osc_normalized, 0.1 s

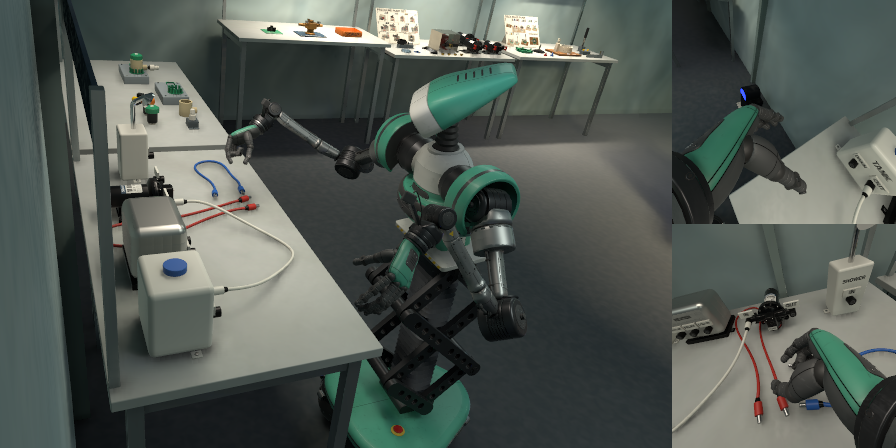R 500 -475 140, 21 70 -68, 94 -34 -6, 19, tips 15 23 125, 15 70 126, 6 44 75, -10 40 67, -22 39 59. L 480 372 227, 67 -42 -61, -33 -91 26, 96, tips 15 12 123, 21 -106 124, 4 -106 125, -13 -107 122, -28 -104 102. Base. Camera 1034 1265 918, -42 -78 -47, -91 40 13

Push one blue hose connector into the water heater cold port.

[-0.042, -0.125, -0.043, -0.020, -0.018, 0.096, 0.61, 0.000, 0.000, 0.000, 0.000, 0.000, 0.000, 0.000, 0.000, 0.000, 0.000, 0.000, 0.000, 0.000, 0.000, 0.000, 0.000, 0.000, 0.000, 0.000, 0.000, 0.000, -1.00, 0.000, 0.000, 0.000, 0.000, 0.000, 0.000, 0.000, 0.000, 0.000, 0.000, 0.000, 0.000, 0.000, 0.000, 0.000, 0.000, 0.000, 0.000]
